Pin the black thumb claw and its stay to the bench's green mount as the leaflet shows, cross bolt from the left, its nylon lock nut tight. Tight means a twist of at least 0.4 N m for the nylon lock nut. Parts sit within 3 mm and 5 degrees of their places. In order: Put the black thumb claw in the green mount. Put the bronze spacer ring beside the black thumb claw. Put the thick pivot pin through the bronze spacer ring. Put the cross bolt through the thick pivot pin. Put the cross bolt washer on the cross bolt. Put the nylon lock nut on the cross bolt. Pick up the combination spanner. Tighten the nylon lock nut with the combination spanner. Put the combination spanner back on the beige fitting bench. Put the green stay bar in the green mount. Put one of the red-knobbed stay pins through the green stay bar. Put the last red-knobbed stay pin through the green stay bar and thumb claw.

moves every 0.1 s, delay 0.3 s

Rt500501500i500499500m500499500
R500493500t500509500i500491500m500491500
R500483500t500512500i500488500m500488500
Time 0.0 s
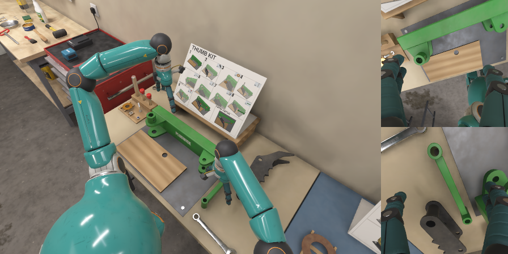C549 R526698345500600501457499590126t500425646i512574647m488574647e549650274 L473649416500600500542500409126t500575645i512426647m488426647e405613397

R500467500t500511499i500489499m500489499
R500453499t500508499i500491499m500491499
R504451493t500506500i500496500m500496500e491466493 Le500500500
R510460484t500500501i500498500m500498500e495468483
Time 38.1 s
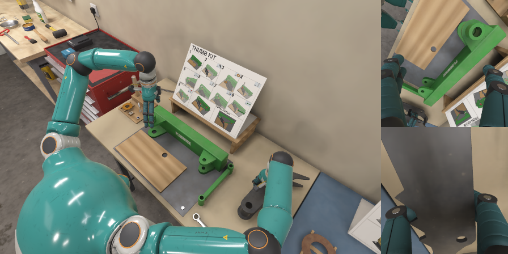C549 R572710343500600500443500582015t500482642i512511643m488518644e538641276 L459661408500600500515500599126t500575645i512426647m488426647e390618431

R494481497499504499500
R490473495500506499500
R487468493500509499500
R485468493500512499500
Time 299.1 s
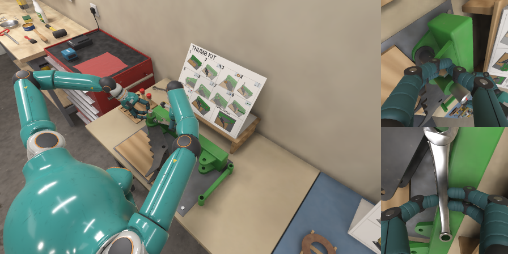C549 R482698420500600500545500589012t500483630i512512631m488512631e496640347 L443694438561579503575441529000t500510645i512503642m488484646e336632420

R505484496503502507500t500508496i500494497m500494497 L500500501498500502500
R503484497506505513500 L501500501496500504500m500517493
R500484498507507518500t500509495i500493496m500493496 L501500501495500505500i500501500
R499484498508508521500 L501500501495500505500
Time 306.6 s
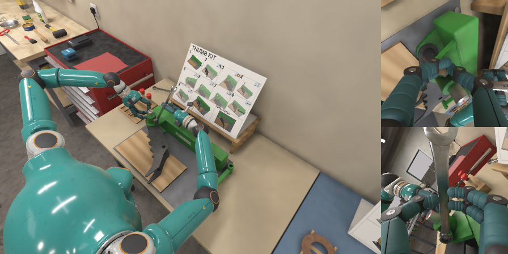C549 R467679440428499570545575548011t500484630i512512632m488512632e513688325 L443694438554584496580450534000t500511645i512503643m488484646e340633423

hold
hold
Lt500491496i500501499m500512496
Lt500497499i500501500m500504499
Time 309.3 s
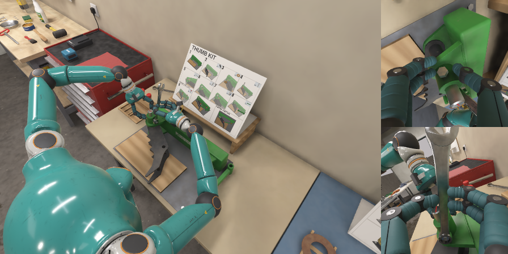C549 R459671432428498569566527570011t500484630i512512632m488512632e515691320 L443694438542589483585467540027t500522646i512479646m488478647e348635427

R492500492511500490500
R495500495508500493500
R497500498
hold
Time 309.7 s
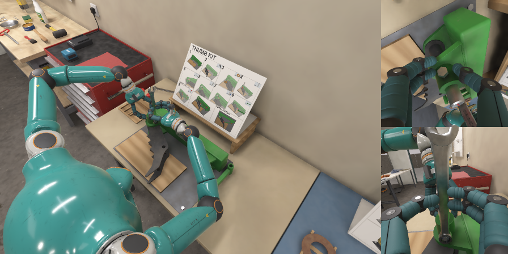C549 R455670427427497569569500573011t500484630i512512632m488512631e516693318 L443694438542589483585467540027t500522646i512479646m488478647e348635427

hold
hold
L500500499499500501500t500494500i500505500m500505500
L500500499498500503500
Lt500494500i500505500m500506500
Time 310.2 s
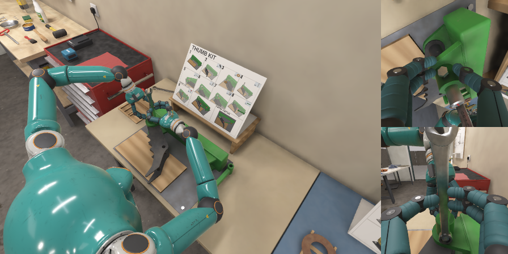C549 R455670427427497568568496573011t500484630i512512632m488512631e516693317 L443694438542589483585467540027t500522646i512479646m488478647e348635427

L500500499499500502500t500494500i500505500m500506500
Lt500494500i500505500m500506500
Lt500494500i500505500m500503500
Lt500500499i500505500m500501499
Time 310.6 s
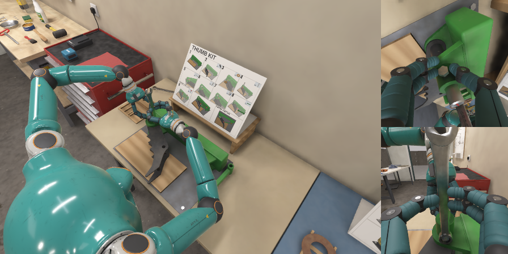C549 R455670427427497568568496573011t500484630i512512632m488512631e516693317 L443694438539590481586471541014t500515646i512485647m488484647e349635427

Li500505500
Li500505500
Li500505500
Lt500494498i500503498m500505498
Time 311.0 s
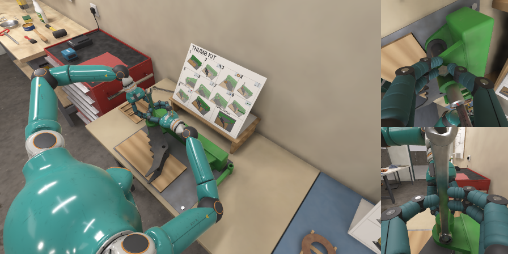C549 R455670427427497568568496573011t500484630i512512632m488512631e516693317 L443694438539590481587471541010t500514646i512490647m488484647e349635427

Lt500484493i500510495m500513495
Rt500511493i500491495m500491496 Lt500475487i500515491m500520491
Rt500506500i500496501m500498503 Lt500476487i500515492m500523490
Rt500487513i500517514m500519515 Lt500477487
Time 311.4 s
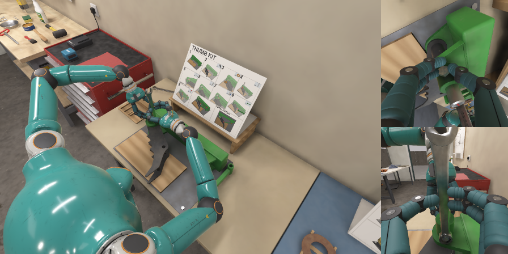C549 R455670427427497568568496573011t500484630i512512632m488512632e516693317 L443694438539590481587471541004t500512645i512497645m488485647e349635427

Rt500460518i500543518m500539518 Lm500524489
Rt500448512i500556511m500552511 Li500507496
Rt500458502i500544500m500540501
Ri500523496
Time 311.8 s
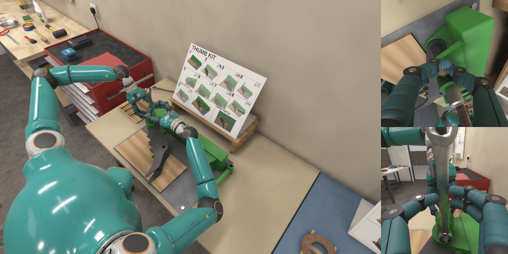C549 R455670427427497568568496573043t500470644i512529646m488530646e516693317 L443694438539590481587471541000t500510644i512504641m488485647e349635427

Rt500490498i500509497m500513497
hold
Rt500500499i500500499m500501499
Rt500503500i500494501m500494501
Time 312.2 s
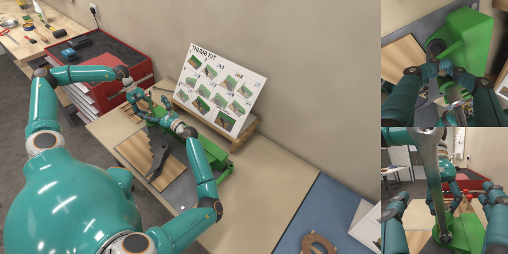C549 R455670427427497568568496573126t500428646i512572647m488570648e516693318 L443694438539590481587471541000t500510644i512504641m488485647e349635427

Rt500514504i500485504m500485504
Rt500515505i500485504m500485504
Rt500513503i500485503m500485503
Rt500507501i500486502m500487502
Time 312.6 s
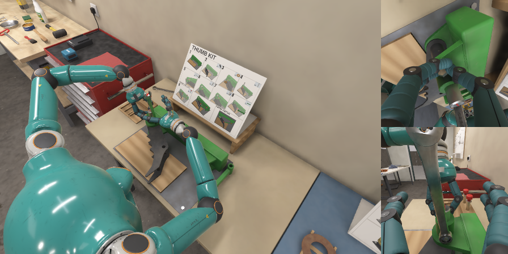C549 R455670427427497568568496573118t500431647i512567648m488566648e516693318 L443694438539590481587471541000t500510644i512504641m488485647e349635427

Rt500505500i500488501m500490501
Rt500505500i500491500m500492500
Rt500506500i500493499m500494499
Rt500506500i500494499m500495499
